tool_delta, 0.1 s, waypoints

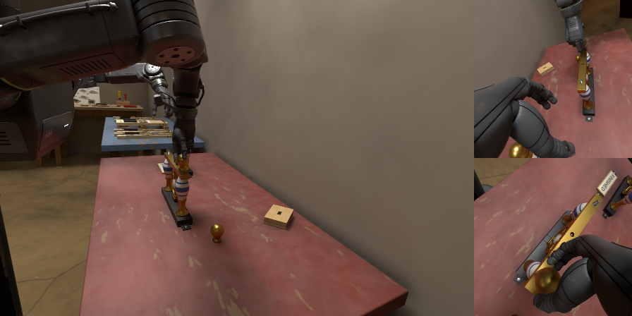R -142 192 655, 23 85 -47, -38 53 76, 44, tips 13 11 104, 20 67 106, 5 67 105, -8 34 56, -18 33 50. L -299 109 982, -14 95 -26, -87 1 49, 58, tips 12 -4 104, 20 -74 105, 5 -74 105, -8 -34 56, -18 -33 50. Camera 386, 2 27 96, 100 -7 0

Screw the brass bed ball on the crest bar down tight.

R501500500500477462501t500499500i500501500m500500500r500500499l500500500 L500500500500501500501t500500500i500500500m499500500r500500498l500501500
